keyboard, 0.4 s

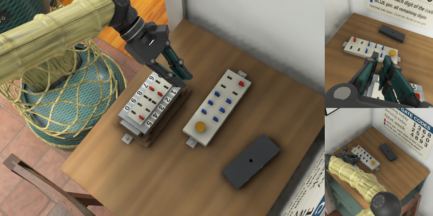R -44 748 366, 59 67 -45, -61 0 -79, 14. Camera 858, -11 93 36, 99 11 0

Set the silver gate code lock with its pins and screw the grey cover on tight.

> d88 f1 w5
